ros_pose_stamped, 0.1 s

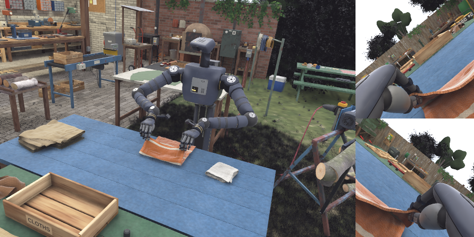R 658 -112 888, 54 15 -83, 80 21 56, 0, tips 15 43 125, 22 53 126, 4 49 127, -12 47 121, -28 49 109. L 653 114 888, 55 -12 -83, -81 18 -56, 0, tips 15 -40 125, 21 -51 126, 6 -51 126, -12 -47 122, -28 -49 109. Base. Camera 1919 585 1621, -86 -35 -38, -41 91 9
right_pose: {position: {x: 0.6582, y: -0.1123, z: 0.8885}, orientation: {x: 0.582, y: 0.758, z: 0.234, w: 0.177}}
right_gripper: {position: 0.0000}
right_thumb: {thumb_x: 0.0146, thumb_y: 0.0431, thumb_z: 0.1249}
right_index: {index_x: 0.0219, index_y: 0.0534, index_z: 0.1264}
right_middle: {middle_x: 0.0037, middle_y: 0.0491, middle_z: 0.1266}
right_ring: {ring_x: -0.0122, ring_y: 0.0466, ring_z: 0.1212}
right_little: {little_x: -0.0276, little_y: 0.0488, little_z: 0.1093}
left_pose: {position: {x: 0.6531, y: 0.1139, z: 0.8876}, orientation: {x: -0.596, y: 0.747, z: -0.229, w: 0.183}}
left_gripper: {position: 0.0000}
left_thumb: {thumb_x: 0.0151, thumb_y: -0.0400, thumb_z: 0.1250}
left_index: {index_x: 0.0213, index_y: -0.0510, index_z: 0.1259}
left_middle: {middle_x: 0.0059, middle_y: -0.0507, middle_z: 0.1263}
left_ring: {ring_x: -0.0124, ring_y: -0.0472, ring_z: 0.1219}
left_little: {little_x: -0.0277, little_y: -0.0490, little_z: 0.1089}
base: {forward: 0.0000, left: 0.0000, turn_left: 0.000}

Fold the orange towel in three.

right_pose: {position: {x: 0.6438, y: -0.1124, z: 0.8728}, orientation: {x: 0.576, y: 0.752, z: 0.253, w: 0.195}}
right_thumb: {thumb_x: 0.0208, thumb_y: 0.0861, thumb_z: 0.0982}
right_index: {index_x: 0.0185, index_y: 0.0270, index_z: 0.1132}
right_middle: {middle_x: 0.0054, middle_y: 0.0343, middle_z: 0.1184}
right_little: {little_x: -0.0275, little_y: 0.0488, little_z: 0.1093}
left_pose: {position: {x: 0.6387, y: 0.1135, z: 0.8719}, orientation: {x: -0.591, y: 0.741, z: -0.250, w: 0.199}}
left_thumb: {thumb_x: 0.0217, thumb_y: -0.0842, thumb_z: 0.0988}
left_index: {index_x: 0.0181, index_y: -0.0245, index_z: 0.1129}
left_middle: {middle_x: 0.0048, middle_y: -0.0366, middle_z: 0.1184}
left_little: {little_x: -0.0270, little_y: -0.0493, little_z: 0.1097}
base: {forward: -0.0003, left: 0.0000, turn_left: 0.000}
